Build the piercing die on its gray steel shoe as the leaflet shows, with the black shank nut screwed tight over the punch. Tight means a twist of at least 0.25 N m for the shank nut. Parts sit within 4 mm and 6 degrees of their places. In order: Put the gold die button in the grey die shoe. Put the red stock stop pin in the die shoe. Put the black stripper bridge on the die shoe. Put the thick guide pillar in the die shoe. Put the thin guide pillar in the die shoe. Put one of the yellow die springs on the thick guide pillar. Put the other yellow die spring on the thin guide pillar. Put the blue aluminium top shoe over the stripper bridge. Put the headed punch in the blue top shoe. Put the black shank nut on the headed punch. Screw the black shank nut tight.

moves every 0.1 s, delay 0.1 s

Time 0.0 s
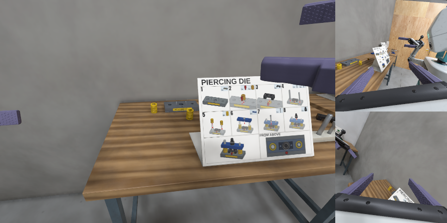C528 R536501299433507574565458563128e619560260 L440526287594510531533467412128e380592245 E505528

hold
R500498500 L500498500
R500492500e500492500 L500492500e500493500
R500485500e500485500 L500485500e501485500
R500479500e500479500 L500479500e500479500
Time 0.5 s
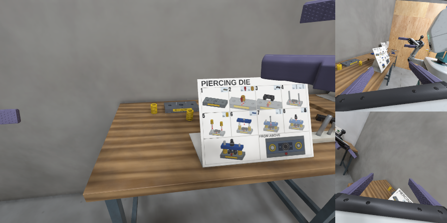C528 R536501299433507574565458563128e619560260 L440526287594510531533467412128e380591245 E505528

R500475500e500475501 L500475500e497475501
R500475500e500475501 L500475500e497476501
R500479500e500478500 L500479500e499479500
R500481500e500481500 L500481500e501481500
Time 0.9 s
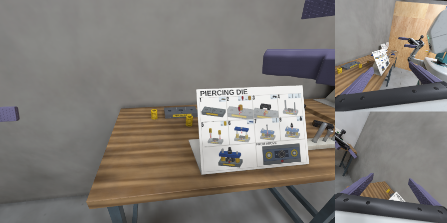C528 R536499299433507574565458563128e619559260 L440525287594510531533467412128e379591245 E505528

R500480500e500480500 L500480500e500480500
R500480500e500480500 L500480500e500480500
R500480500e500480500 L500480500e500480500
R500480500e500480500 L500480500e500480500
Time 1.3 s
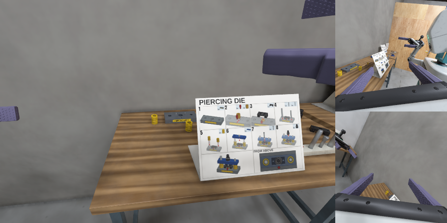C528 R536499299433507574565458563128e619559260 L440524287594510531533467412128e379591245 E505528

R500481500e500481500 L500481500e501481500
R500483500e500484499 L500483500e503483499
R500489500e500489498 L500489500e505488498
R500495500 L500496500
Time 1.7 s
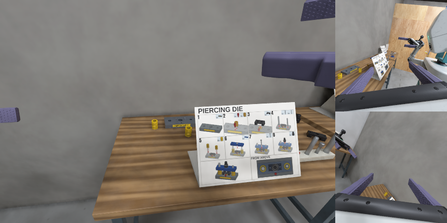C528 R536501299433507574565458563128e619560260 L440526287594510531533467412128e380591245 E505528

hold
hold
hold
hold
L492501509495500502460
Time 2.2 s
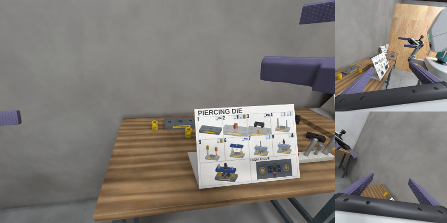C528 R536501299433507574565458563128e619560260 L440526287594510531533467412128e380592245 E505528

R500500500 L484503519490501504460
L482506526486500506460
L485510530485498508500
L490513531485496510460
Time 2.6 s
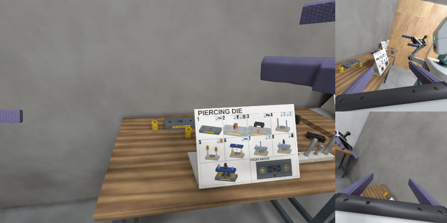C528 R536501299433507574565458563128e619560260 L434528295594521528535455418107e372580244 E505528

L493515531486494512460
L495517531487492513470
L497518531488491512500
L497520531489490512500
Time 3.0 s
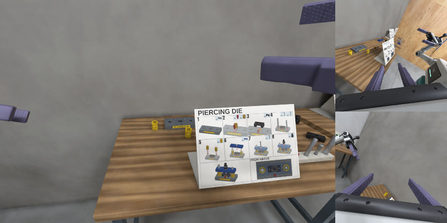C528 R536501299433507574565458563128e619560260 L431535309585543529550447432050e364562242 E505528

L496520530491490513500
L495520529492489513500
L493520529493487513500e501422482
L491520530493487513500e509429492
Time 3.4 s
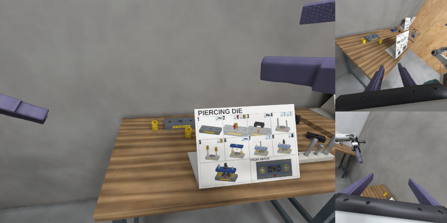C528 R536501299433507574565458563128e619560260 L429544322570563533569449449050e362532235 E505528

L491519530494487513500
L490519529495486512500
L488517528496486512500
L487516526497486512500
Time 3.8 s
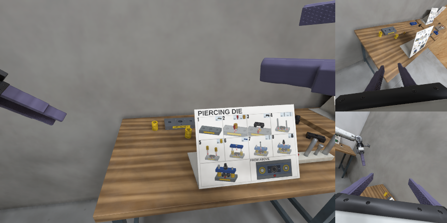C528 R536501299433507574565458563128e619561259 L424553334550578538586460469050e369510239 E505528

L486514526497485512500
L484514525497485511500
L483513524498485511500
L481511522499485512500
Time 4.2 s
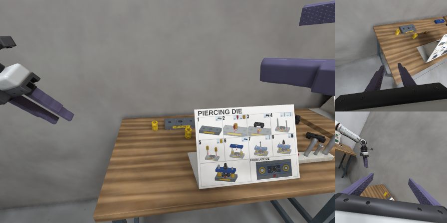C528 R536501299433507574565458563128e619561259 L416560347523588542597478493050e379497246 E505528

L480510520499484512500
L479509519499484511500e522487518
L480509518500485510500e515496519
L483510514500488508500e509501517
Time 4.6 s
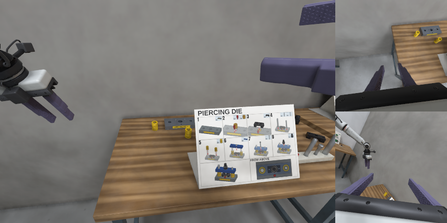C528 R536501299433507574565458563128e619560260 L407564355498590543598494517050e389491255 E505528

L487510509500491506500e505502513
L494506504501495504500e502502507
hold
hold
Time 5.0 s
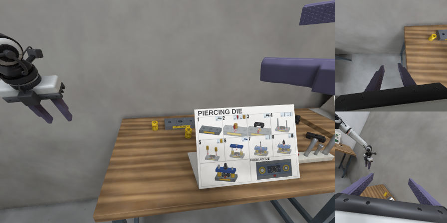C528 R536501299433507574565458563128e619561260 L404567357489590543597500525050e390492258 E505528

hold
hold
B502500495
L500500500 B505500485
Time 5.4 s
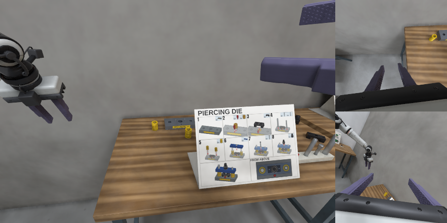C528 R536501299433507574565458563128e619561260 L404567357489590543597500525050e390492258 E505528

B509500474
B512500464
L501500501 B516499454
R501500500 L501500501 B519499446
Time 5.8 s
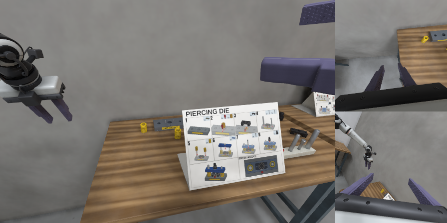C528 R536501299433507574565458563128e618561261 L404567358489590543597500525050e389492255 E505528

L502500501 B521499439
B523499433
L501500500 B524498427
R501500500 L501500501 B526498424
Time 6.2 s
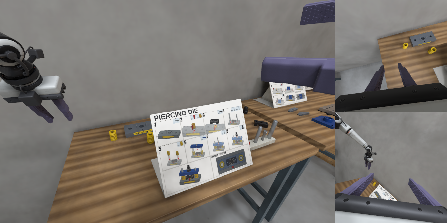C528 R536501299433507574565458563128e619561259 L404567358489590543597500525050e391492258 E505528

B526498422
B527498421
B526498422
B526498425
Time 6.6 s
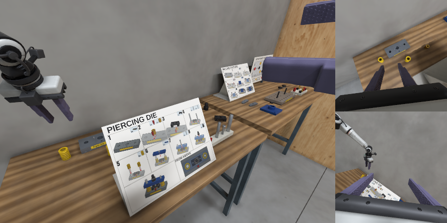C528 R536501299433507574565458563128e619561259 L404567358489590543597500525050e391492259 E505528

B524498429
B522499434
B520499440
B518499448
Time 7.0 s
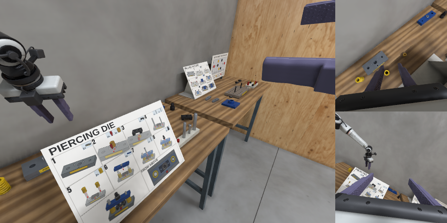C528 R536501299433507574565458563128e618561261 L404567358489590543597500525050e389492255 E505528

L499500499 B515499457
B511500466
R499500499 B508500476
R498500499 L499499499 B504500487
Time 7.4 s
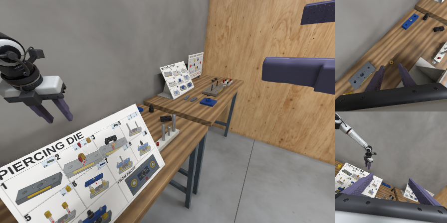C528 R536501299433507574565458563128e619561260 L404567358489590543597500525050e390492258 E505528

L498499499
hold
R499499499 L499500499
hold
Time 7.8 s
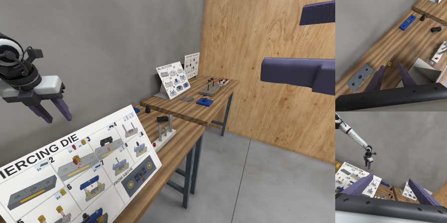C528 R536501299433507574565458563128e619560260 L404567357489590543597500525050e390492258 E505528

hold
hold
hold
L486497502503497500500e490507496
L472496503505494501500e483512491
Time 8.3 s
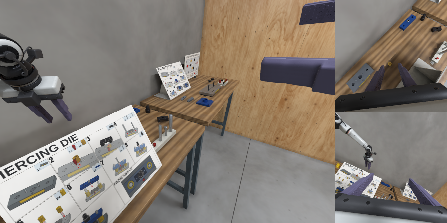C528 R536501299433507574565458563128e619560260 L401567358488589544596500527050e388493257 E505528

L460501501506492500500
L456510499505492499500
L461523497503495497500
L470535497501499496500
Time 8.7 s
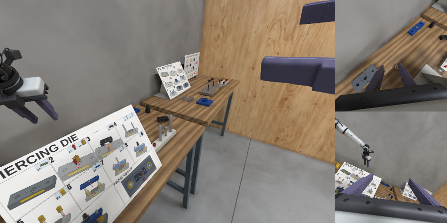C528 R536501299433507574565458563128e619560260 L386569358485586549593497536050e380500252 E505528

L483543501499504495500
L495547505498509495500
L506544509498513497500
L513539511498516499500
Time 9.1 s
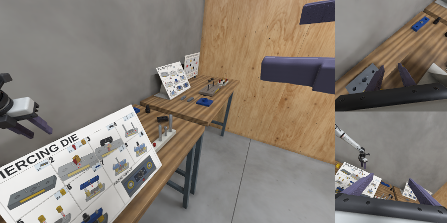C528 R536501299433507574565458563128e619560260 L381590359497588547596490525050e374511255 E505528

L517532513499517500500
L518527513500517501500
L518522513500517502500
L518520512501517503500
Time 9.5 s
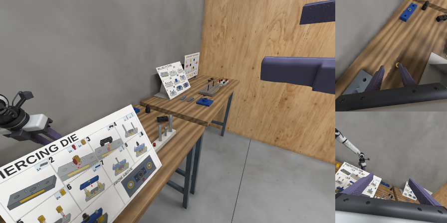C528 R536501299433507574565458563128e619560260 L389603365508589545600492499050e376518264 E505528

L518519511502517504500
L516520510502516505500
L512520508502512504500
L507519505502507503500
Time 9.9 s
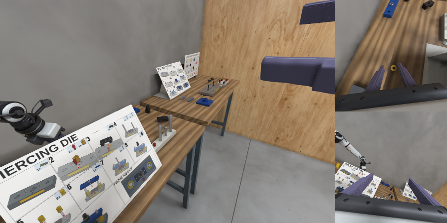C528 R536501299433507574565458563128e619560260 L395612369512588545597499476050e378522270 E505528

L503511502
L501503500500501500500
hold
L500500500
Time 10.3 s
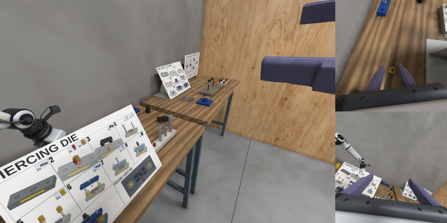C528 R536501299433507574565458563128e619560260 L396615370512588545596500474050e379524272 E505528

L501502500
L501509500
L501517499
L501519499
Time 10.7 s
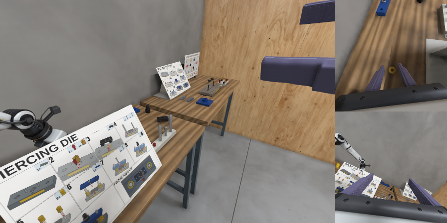C528 R536501299433507574565458563128e619560260 L396617370512588545597500474050e379525273 E505528

L500515500
L500508500
hold
hold
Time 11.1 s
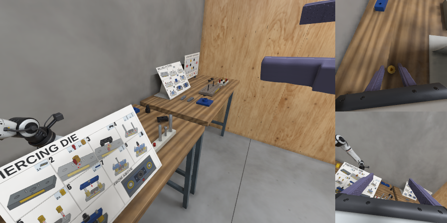C528 R536501299433507574565458563128e619560260 L397623370513588545597500474050e380527274 E505528

hold
L500500500500500500460
L500500500500500500460
L500500500500500500460
L500500500500500500460
L500500500500500500490
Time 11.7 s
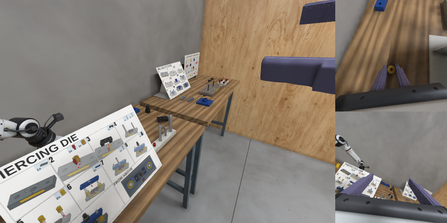C528 R536501299433507574565458563128e619560260 L397623369512588545597500474027e380527274 E505528

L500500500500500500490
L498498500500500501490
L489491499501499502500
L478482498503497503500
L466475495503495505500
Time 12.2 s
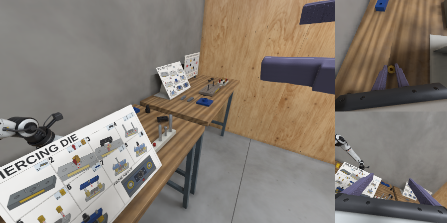C528 R536501299433507574565458563128e619560259 L393620369510588546597502475027e378524271 E505528

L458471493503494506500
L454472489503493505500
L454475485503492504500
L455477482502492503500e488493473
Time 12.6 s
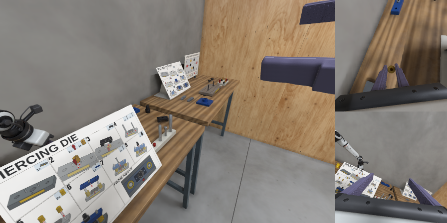C528 R536501299433507574565458563128e619560260 L372607364498585552598511486017e373520260 E505528

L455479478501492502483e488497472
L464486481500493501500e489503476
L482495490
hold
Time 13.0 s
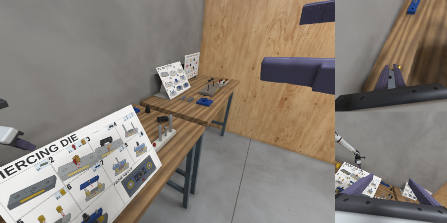C528 R536501299433507574565458563128e619561260 L358601357492585553599512495005e368521251 E505528

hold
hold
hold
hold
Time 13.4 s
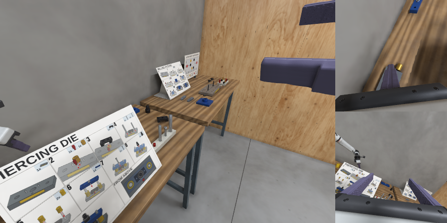C528 R536501299433507574565458563128e619561260 L358601357491585552599513495000e368521251 E505528

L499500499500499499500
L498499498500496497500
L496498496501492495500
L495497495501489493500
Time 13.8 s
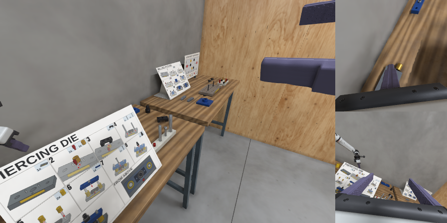C528 R536501299433507574565458563128e619560260 L357600356492585552600507504000e368521250 E505528

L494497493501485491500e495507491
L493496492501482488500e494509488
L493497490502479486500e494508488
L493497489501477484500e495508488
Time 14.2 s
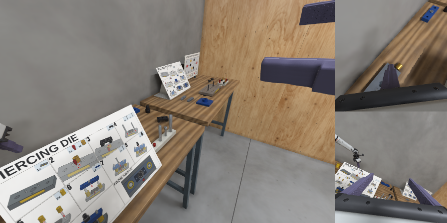C528 R536501299433507574565458563128e619561260 L354599353493585552596491528000e365524245 E505528

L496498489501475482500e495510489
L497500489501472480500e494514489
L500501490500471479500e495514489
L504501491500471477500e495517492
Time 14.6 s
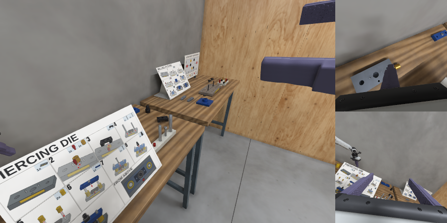C528 R536501299433507574565458563128e619560260 L353598348498586551570465562000e363530240 E505528

L507502492499470477500e496517492
L510503494498470476500e497519494
L514503496498470476500e497521497
L517502498497471476500e498521499
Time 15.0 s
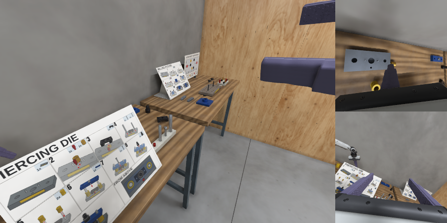C528 R536502299433507574565458563128e619561259 L357600346506586550520450584000e361539237 E505528

L520501500496473476500
L522501501495474477500
L523498503495476478500e501519505
L524498504494478479500e502516507
